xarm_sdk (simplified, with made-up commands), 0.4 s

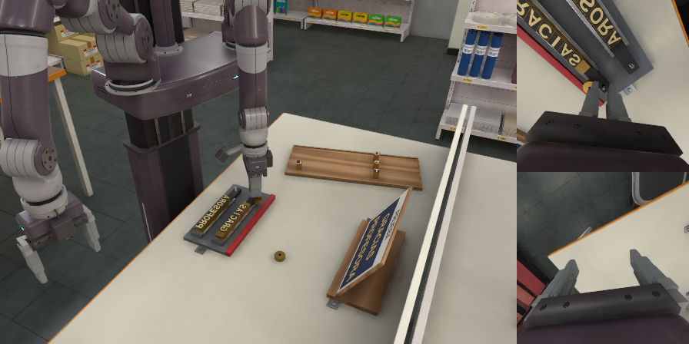R 293 -521 173, -1 1 -100, 0 100 1, 94. L 285 -14 45, 0 0 -100, -81 59 0, 18. Base. Camera 945 -686 751, -57 59 -57, 73 69 -2
right.set_servo_cartesian([293.3, -520.9, 173.2, 179.6, -0.3, -180.0])
right.set_gripper_position(850)
left.set_servo_cartesian([284.5, -14.3, 44.8, 179.8, -0.1, -125.9])
left.set_gripper_position(160)
base.move(0.0, 0.0, 0.0)

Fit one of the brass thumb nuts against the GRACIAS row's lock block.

right.set_servo_cartesian([293.5, -521.1, 173.2, 179.6, -0.3, -180.0])
left.set_servo_cartesian([285.3, -14.5, 45.1, 179.9, -0.1, -119.5])
